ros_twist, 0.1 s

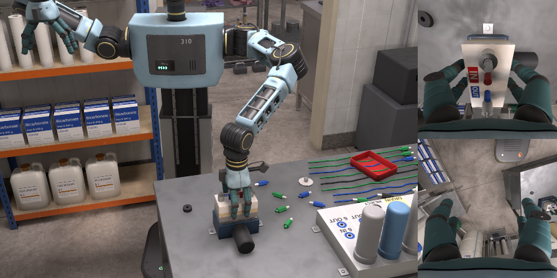R 363 -331 489, 0 0 -100, 0 100 0, 112, tips 19 -66 131, 19 66 131, -19 66 131, -19 -66 131. L 558 196 88, -1 0 -100, 97 25 -1, 67, tips 18 42 131, 19 -41 131, -19 -42 131, -19 41 131. Base. Camera 1599 171 908, -86 -4 -50, -3 100 -2

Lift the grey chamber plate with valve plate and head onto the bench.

right_twist: {linear: {x: 0.000, y: 0.000, z: 0.000}, angular: {x: 0.00, y: 0.00, z: 0.00}}
right_gripper: {position: 0.112}
right_thumb: {thumb_x: 0.000, thumb_y: 0.000, thumb_z: 0.000}
right_index: {index_x: 0.000, index_y: 0.000, index_z: 0.000}
right_middle: {middle_x: 0.000, middle_y: 0.000, middle_z: 0.000}
right_ring: {ring_x: 0.000, ring_y: 0.000, ring_z: 0.000}
left_twist: {linear: {x: -0.001, y: 0.004, z: -0.033}, angular: {x: 0.00, y: 0.00, z: 0.00}}
left_gripper: {position: 0.067}
left_thumb: {thumb_x: 0.000, thumb_y: 0.019, thumb_z: 0.000}
left_index: {index_x: 0.000, index_y: -0.041, index_z: 0.000}
left_middle: {middle_x: 0.000, middle_y: -0.040, middle_z: 0.000}
left_ring: {ring_x: 0.000, ring_y: 0.036, ring_z: 0.000}
cmd_vel: {linear: {x: 0.000, y: 0.000}, angular: {z: 0.00}}
